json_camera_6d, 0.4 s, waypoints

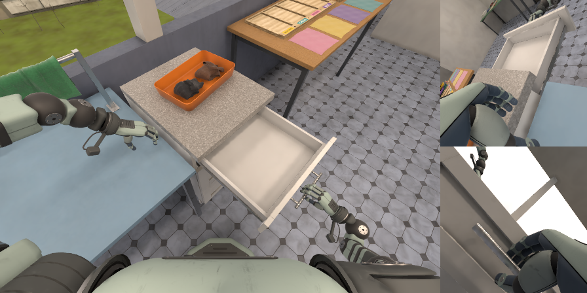R 336 190 733, -62 -22 76, -36 -78 -52, 24, tips 13 21 104, 18 58 105, 3 58 105, -11 59 102. L -253 -6 615, 0 54 84, -93 30 -19, 56, tips 12 -5 104, 18 -74 105, 3 -73 105, -11 -74 102. Base. Head 0 57. Camera 1477, 0 -54 -84
{"right": {"position": [0.336, 0.190, 0.733], "rotation": [-0.699, 0.590, -0.403, -0.359, -0.777, -0.517], "gripper": 0.024, "thumb": [0.013, 0.021, 0.104], "index": [0.018, 0.058, 0.105], "middle": [0.003, 0.058, 0.105], "ring": [-0.011, 0.059, 0.102]}, "left": {"position": [-0.253, -0.006, 0.615], "rotation": [0.355, 0.789, -0.501, -0.935, 0.299, -0.191], "gripper": 0.056, "thumb": [0.012, -0.005, 0.104], "index": [0.018, -0.074, 0.105], "middle": [0.003, -0.073, 0.105], "ring": [-0.011, -0.074, 0.102]}, "base": [0.000, 0.000, 0.000], "head": [0.000, 1.000]}

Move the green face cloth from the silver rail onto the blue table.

{"right": {"position": [0.336, 0.190, 0.734], "rotation": [-0.699, 0.590, -0.404, -0.358, -0.778, -0.516], "gripper": 0.040, "thumb": [0.012, 0.013, 0.104], "index": [0.018, 0.065, 0.105], "middle": [0.003, 0.066, 0.105], "ring": [-0.011, 0.066, 0.102]}, "left": {"position": [-0.253, -0.006, 0.615], "rotation": [0.355, 0.789, -0.502, -0.935, 0.299, -0.190], "gripper": 0.056, "thumb": [0.012, -0.005, 0.104], "index": [0.018, -0.074, 0.105], "middle": [0.003, -0.074, 0.105], "ring": [-0.011, -0.074, 0.102]}, "base": [0.000, 0.000, 0.000], "head": [-0.001, 1.000]}
